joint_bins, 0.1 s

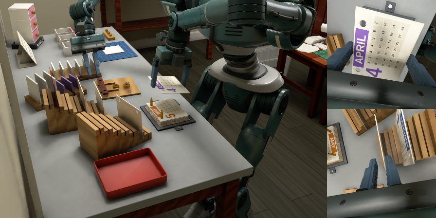R joints 115 73 -122 111 -65 51 -36, 454 -258 944, 24 52 -82, 89 -45 -2, 16. L joints 109 3 -106 118 -90 66 -1, 298 -63 912, 15 -9 -99, -89 42 -17, 99. Torso joints 354. Base. Camera 1125 682 1464, -63 -59 -51, -68 73 0

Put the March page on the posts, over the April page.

128 129 128 129 127 127 129 38 122 125 125 121 133 129 123 217 128 128 128 128
